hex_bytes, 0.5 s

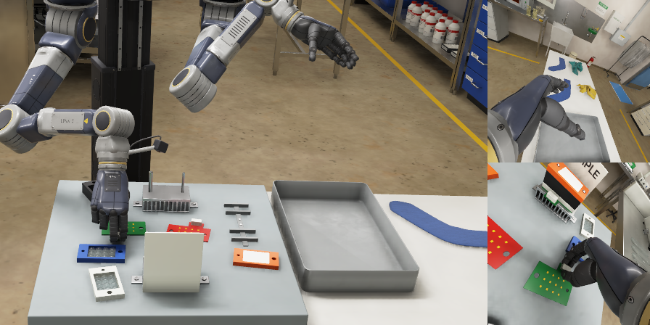R -196 798 1299, -1 99 12, 14 12 -98, 9, tips 15 35 124, 24 59 126, 6 59 125, -10 40 61, -21 40 55. L 265 470 1653, 29 51 -81, -93 -5 -37, 96, tips 15 12 123, 21 -106 124, 4 -106 125, -13 -107 122, -28 -104 102. Base. Camera 815, 4 42 91, 100 -10 0

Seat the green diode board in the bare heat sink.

7FE7E47287EC7EE7C9FFF8008008008008008008018027F480180D7DD7F580A7D8800800800800800800000800800800800800800800800800800800800800800800800800800
